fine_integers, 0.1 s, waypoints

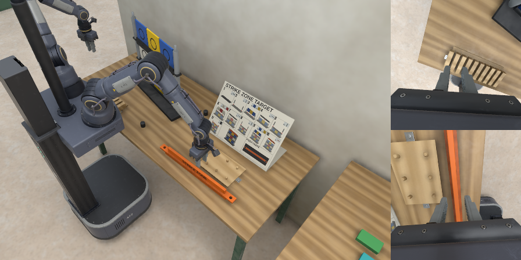R 266 -622 138, 0 0 -100, -100 -3 0, 34. L 340 358 272, 0 0 -100, 30 -95 0, 22. Base. Camera -329 -1174 1227, 48 48 -73, 70 -71 -1
26572,-62250,13788,-22552,21866,10,3420,34004,35837,27166,31028,4827,6,2222,0,0,0

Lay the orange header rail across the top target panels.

26649,-58644,8686,-22582,21814,29,3420,33970,35886,27158,31052,4950,18,2222,6,-22,-1
